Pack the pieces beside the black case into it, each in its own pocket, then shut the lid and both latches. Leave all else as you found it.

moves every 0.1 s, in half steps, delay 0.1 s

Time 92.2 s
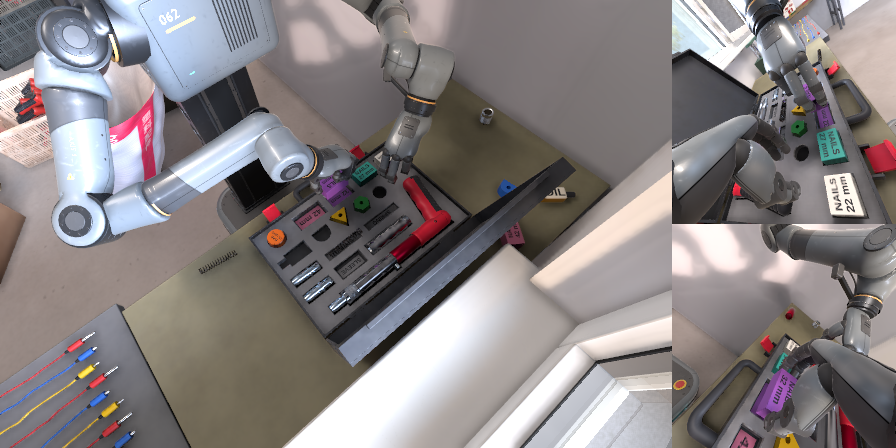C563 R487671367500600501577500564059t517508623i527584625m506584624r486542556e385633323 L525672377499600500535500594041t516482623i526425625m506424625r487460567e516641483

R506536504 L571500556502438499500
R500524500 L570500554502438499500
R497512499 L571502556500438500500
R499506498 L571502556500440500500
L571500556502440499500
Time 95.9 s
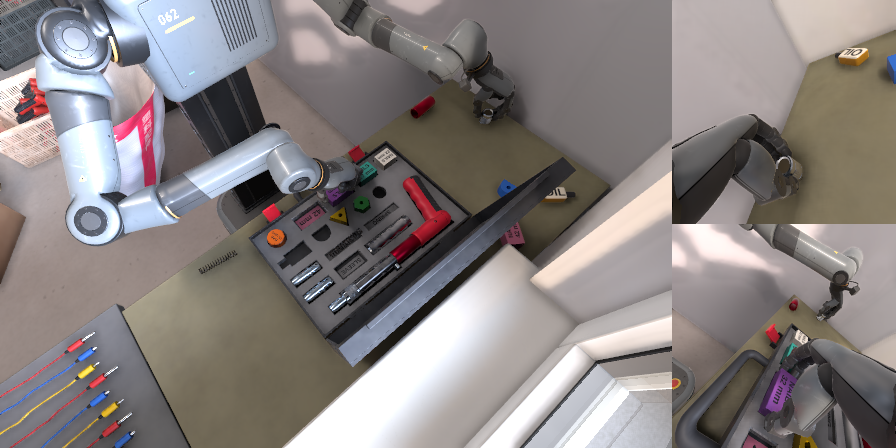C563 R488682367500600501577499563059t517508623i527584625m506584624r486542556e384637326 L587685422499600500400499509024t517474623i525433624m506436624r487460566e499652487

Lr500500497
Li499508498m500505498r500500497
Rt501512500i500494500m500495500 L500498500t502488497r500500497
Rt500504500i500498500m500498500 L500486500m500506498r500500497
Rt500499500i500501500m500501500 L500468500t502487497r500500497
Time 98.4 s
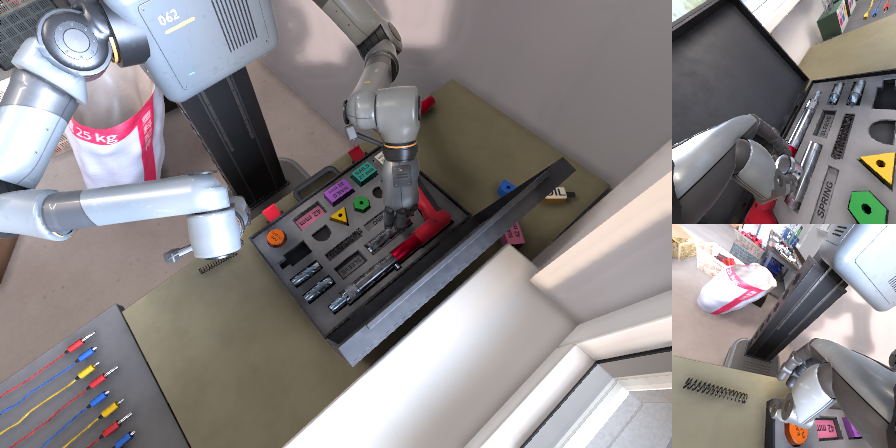C563 R429673331501600501465499594029t517524624i526569625m506570624r487540567e355610320 L517668340500600502493498600022t516473623i525434625m506436624r487458557e516648448

R445520470499466503500 L528500594498494501500
R467518483499478503500 L502500615498490501500
R481514490 L474504600498488501500
L459510572500488500500
L465526542502490499500
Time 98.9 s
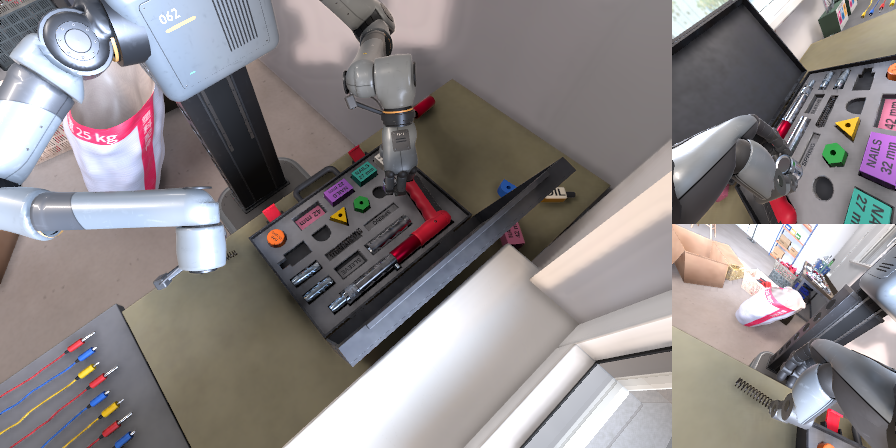C563 R421676327500600501449499586029t517524624i526569625m506569624r487540567e352609321 L515669364499600500485500599022t516473623i525434625m506436624r487458557e511650473

R500502500 L481538518m500504499r500499500
L494534507501498502500
R502500499500498500500 L499524503
R500500500 L498514501
hold
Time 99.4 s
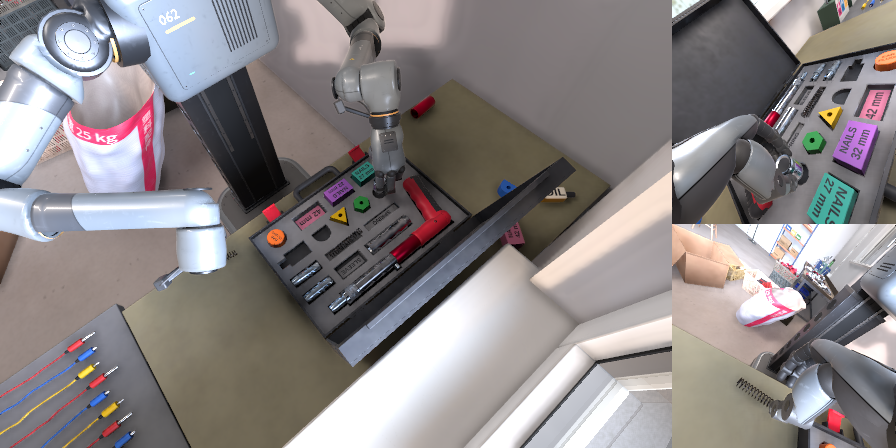C563 R421677327500600501448499585029t517524624i526569625m506569624r487540567e352610321 L513677367499600501483499598022t516473623i525434625m506436624r486457557e507652477

L500502500
hold
hold
hold
R493510494 L501504497
R487524490500498500500 L501512497
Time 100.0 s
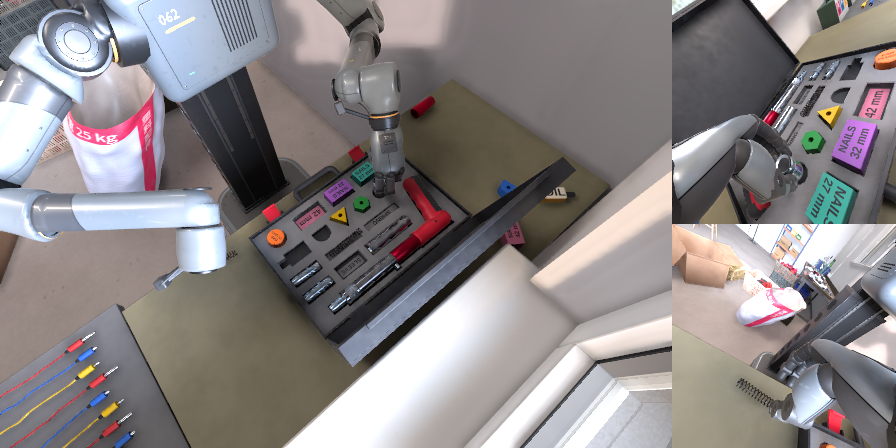C563 R420677326500600501448499585029t517524624i526569625m506569624r487540567e352610321 L513677367499600501483499598022t516473623i525434625m506436624r486457557e507652477

R488532492 L501518497
R494536496 L500522500
R497532499 L501522502
R498524501t500504500i500497500m500498500 L501518502
R500514500t500506500i500495500m500496500
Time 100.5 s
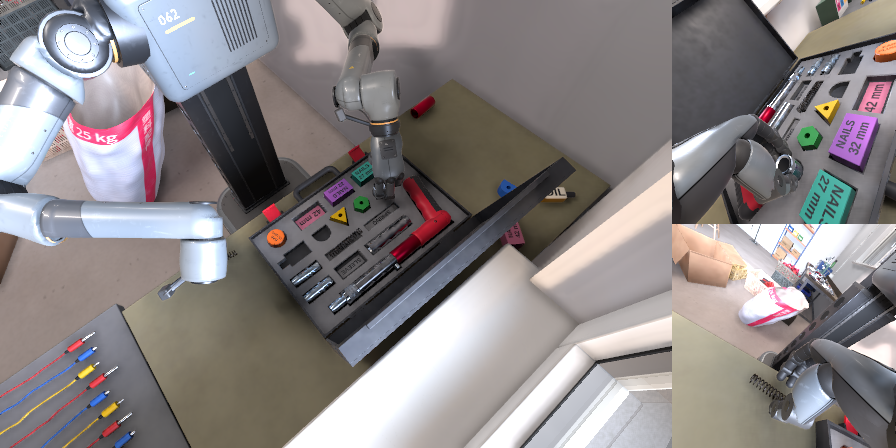C563 R418685325500600501447499585029t517524624i526569625m506569624r487540567e352613322 L513683366499600501483499598022t516473623i525434625m506436624r486457557e505652477

R500508500i500495500m500496500
R500504500t500505500i500495500m500496500 L500500500
Rt500504500i500495500m500496500
R498504501t500505500i499495500m500496500
R498506501t500506500i499495500m500495500
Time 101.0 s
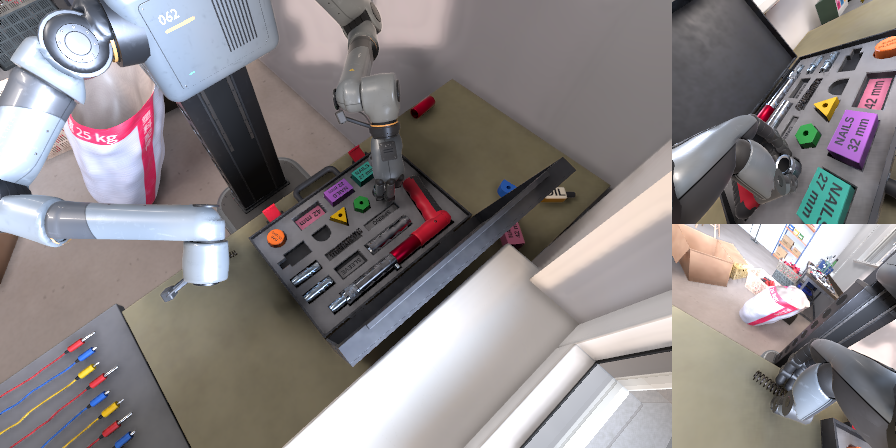C563 R418687325500600500447500585015t517531624i525561625m506563624r487540567e352614322 L513683366499600501483499598022t516473623i525434625m506436624r486457557e505652477

Rt500501500i500498500
Rt500503499i500498499m500499500
Rt501509498i500496499m500498499r500500499
Rt501514496i499494498m500496498r500500497
R499504503t502518494i499492497m500494497 Lt501490498i499507498m500503499
R499498503r500500497 Lt500497499i500502499m500501499
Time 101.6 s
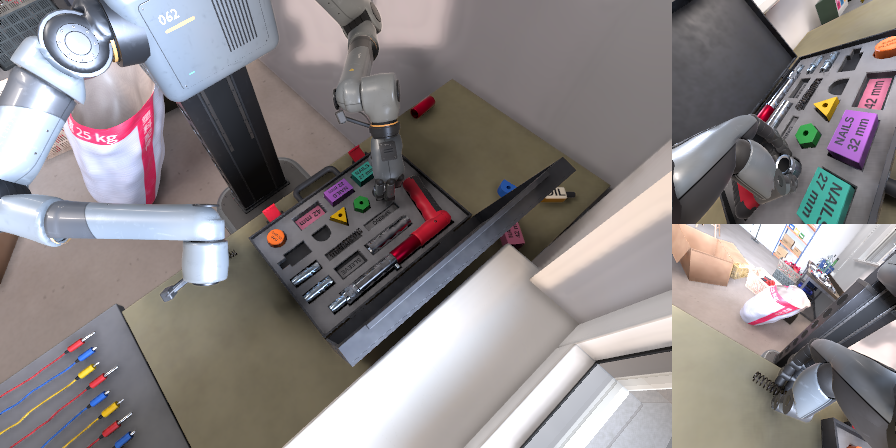C563 R418687325500600500447500585010t516533624i525559625m506560624r487540565e352614322 L513683366499600501483499598022t516473623i525434625m506436624r486457557e505652477

R501490502t502516495i499491497m500494497r500500497 L499498498t500501500i500499500m500499500
R500478500m500493497r500500497 Lt500501500i500499500m500499500
R500468500r500500497 L500496500t500501500i500498500m500498500
R507450502500506500500 L501492502t500502500i500498500m500497500
R517438504500514500500r500501497 L501486502t500504500i500496500m500494500r500501501
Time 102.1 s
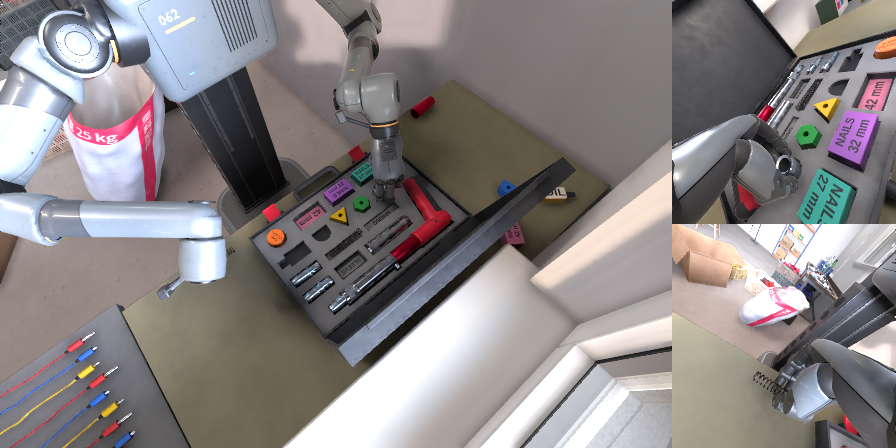C563 R418681325500600501448500585010t516533624i525560625m506560624r487540560e351610321 L513683366499600501483499598026t516475623i525431625m506434624r486457557e506652477

R531452509500528500500 L500478500t501503500r500501505
R546472512500542500500 L502468499t501501500i500499500r500501505
R558488516500554500500r500501498e513504495 L515446494500502500500t500505500i501494500m500493500r500501505
R567496517502560499500e511506496 L532424488498504501500t500511500i501489500m500489500r500501505
R569500516502562499500 L559418486500508500500t500516500i501485500m500485500r500501504
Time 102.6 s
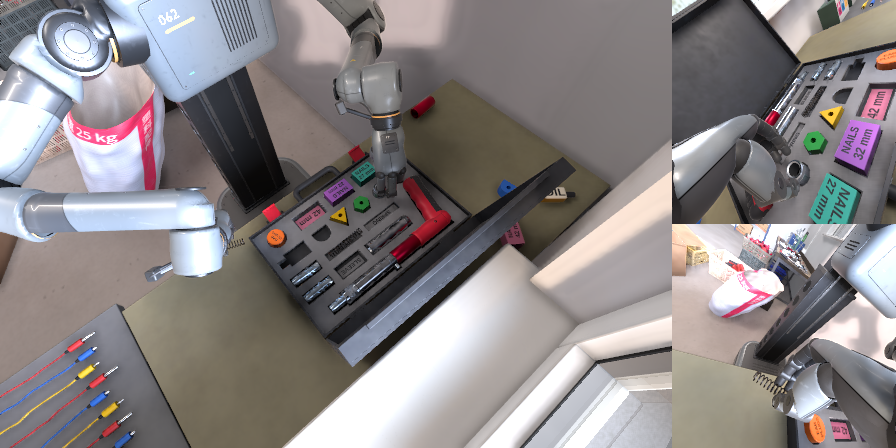C563 R430672328500600500482500598010t516533624i525560625m506560624r487542557e354609320 L515672365499600500484499599039t517481624i526425625m506425624r487459563e511650474

R569500518500562500500 L587426487500510500500t500518500i502484500m500483500r500501503
R569500518499562498500 L609450492500512500500t500517500i502484500m500483500e542466475
R569500518499564498500 L620474499500512500500t500512500i501488500m500488500e535468480
R567500519499564498500 L624490503500510500500e532470483
R567502519499562498500 L624496505500506500500
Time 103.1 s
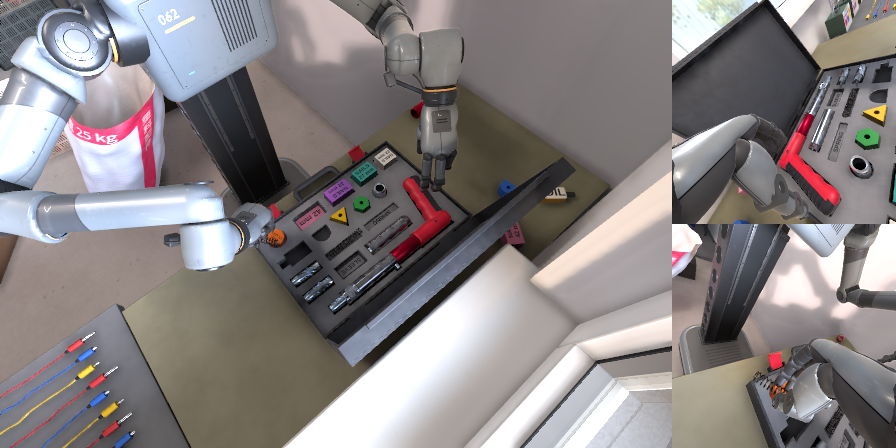C563 R449672333499600500541500591010t516533624i525560625m506560624r486542556e356613320 L542659363499600501494499600087t516505624i528401625m506401625r487460566e522641467

R567502519499562498500 L624498503500504500500
R567502519499562498500 L624500499499504498500
R567502519499562498500 L623504491
R570500520499564498500 L618514478
R570500520499564496500 L597530445500496500500
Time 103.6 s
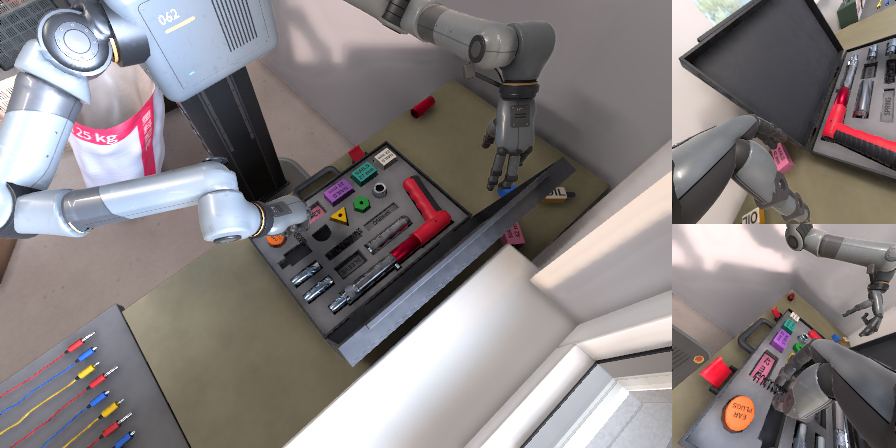C563 R468672338499600500585501553010t516533624i525560625m506560624r486542556e361620320 L576659362498600501498499600089t516506624i528400625m506401625r487460566e531631454

R570500520499562496500 L570544415
R567502519499562498500 L526554402501494497500
R567502519499564498500 L492554407500494496500
R568500521497564499500 L480542433500494496500
R571498522497564499500 L484526459
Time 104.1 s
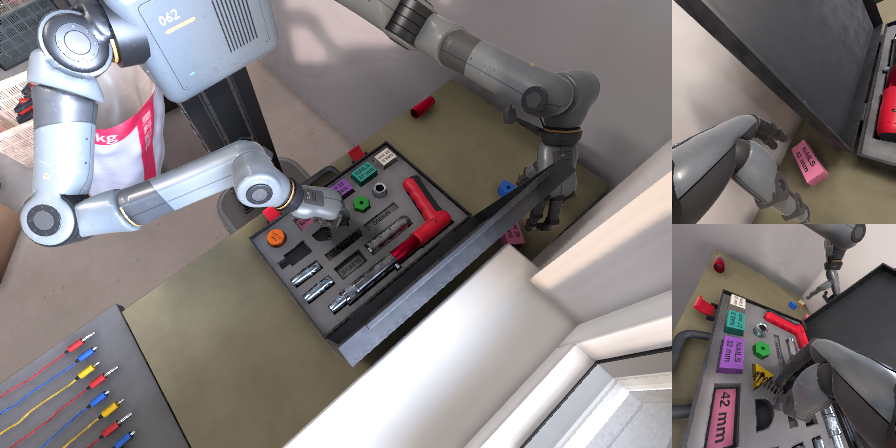C563 R486672343499600501600501496010t516534624i525560625m506560624r486542556e377636326 L587671341498600501494499600089t517506624i528400625m506400625r487460567e529625429

R571500522497564499500 L493514481
R570502520498564501500 L495508493
R567500519498562501500
R566500520497560499500
R558506516497552499500
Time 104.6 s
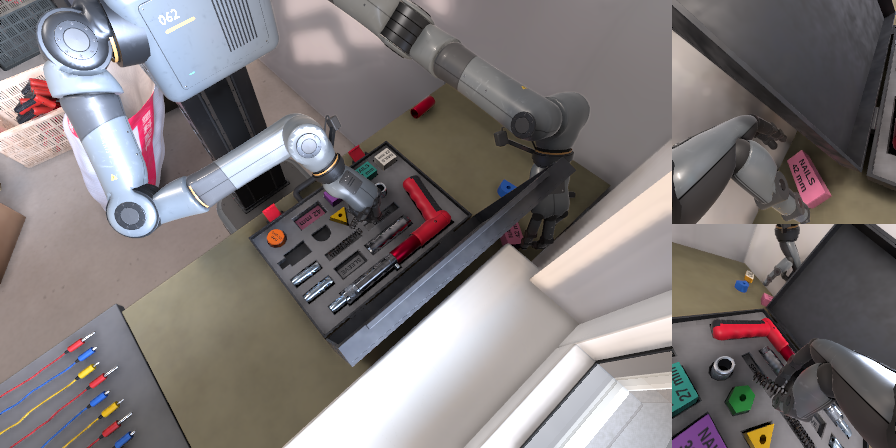C563 R505672348499600501580501441010t516534624i525560625m506560624r486542556e403645338 L585674337499600501493499600089t517506624i528400625m506400625r487460567e528625428

R544516513497542499500
R527528509498526501500 L500500500
R512538504500512500500
R504532500
R500524500e497500499
